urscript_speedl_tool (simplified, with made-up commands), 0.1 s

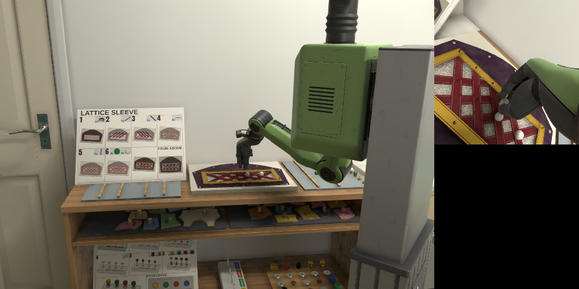R 102 480 1404, 0 100 3, -32 -3 95, 9, tips 14 35 125, 24 58 126, 6 59 125, -10 41 60. Base. Camera 548, 0 27 96, 100 0 0

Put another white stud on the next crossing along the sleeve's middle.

speedl(in_tool([0.000, 0.000, 0.000, 0.00, 0.00, 0.00]), a=5)
rq_move(255)
set_thumb([0.000, 0.000, 0.000])
set_index([0.000, 0.000, 0.000])
set_middle([0.000, 0.000, 0.000])
set_ring([0.000, 0.000, 0.000])
set_base([0.000, 0.000, 0.23])
